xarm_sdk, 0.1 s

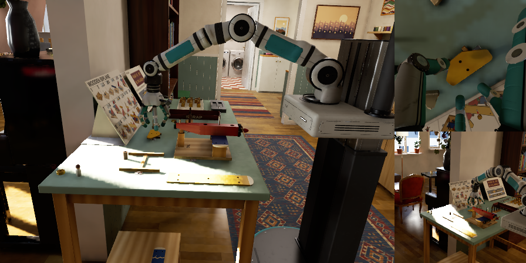R 733 -162 60, 0 0 -100, 100 -9 0, 65, tips 0 -41 147, 111 -36 131, 23 33 147, -24 33 146, -113 -36 129. Base. Camera 567 1034 455, -3 -94 -34, -100 2 4
arm.set_servo_cartesian([732.9, -161.5, 60.3, -180.0, -0.2, 84.6])
arm.set_gripper_position(351)
arm.move_thumb(0.0, -40.8, 146.7)
arm.move_index(111.4, -35.9, 130.6)
arm.move_middle(23.5, 32.9, 147.0)
arm.move_ring(-24.0, 32.8, 146.5)
arm.move_little(-112.7, -36.4, 129.0)
base.move(0.0, 0.0, 0.0)

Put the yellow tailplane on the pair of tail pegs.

arm.set_servo_cartesian([732.9, -160.9, 57.8, -180.0, -0.2, 84.6])
arm.move_thumb(0.0, -41.1, 146.9)
arm.move_index(113.8, -36.8, 128.2)
arm.move_middle(23.6, 33.3, 147.1)
arm.move_ring(-24.5, 33.0, 147.0)
arm.move_little(-112.7, -36.3, 129.1)
base.move(0.1, -0.1, 0.0)
